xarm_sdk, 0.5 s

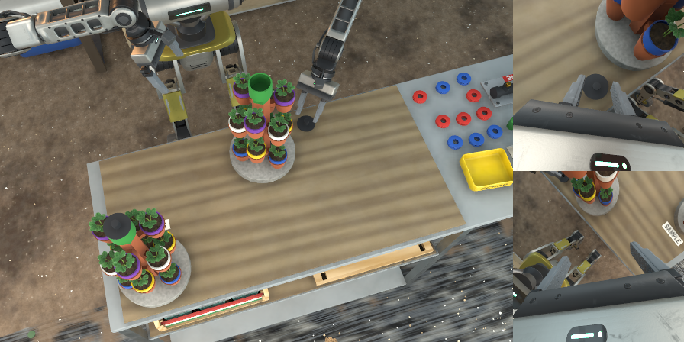R 296 -90 321, 17 30 -94, 86 -51 0, 109. L 374 271 65, 41 -41 -81, -71 -70 0, 48. Base. Camera 1114 -66 1325, -43 10 -90, 27 96 -3
right.set_servo_cartesian([296.2, -90.4, 321.4, -179.8, -20.0, 59.5])
right.set_gripper_position(845)
left.set_servo_cartesian([374.5, 271.1, 64.8, -179.8, -35.8, -45.4])
left.set_gripper_position(368)
base.move(0.0, 0.0, 0.0)

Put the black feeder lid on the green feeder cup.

right.set_servo_cartesian([296.2, -90.4, 321.5, -179.8, -19.9, 59.5])
left.set_servo_cartesian([375.2, 273.6, 43.0, -179.7, -35.8, -45.4])
left.set_gripper_position(265)
